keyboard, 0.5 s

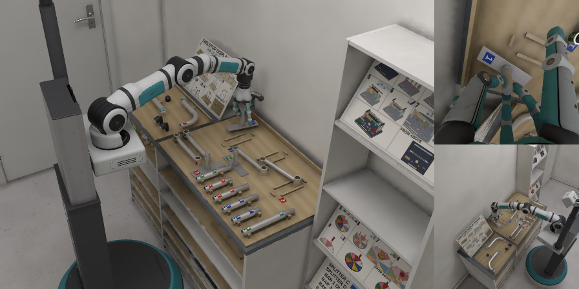R 137 1380 2075, -1 100 0, -100 -1 1, 15, tips 0 -14 145, 99 -33 140, 10 13 147, -9 12 147, -100 -32 140. Base. Camera 1488, 0 60 80, 100 -1 0

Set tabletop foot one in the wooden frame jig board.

> a4 r16 s21 i1 e29 j1 x1
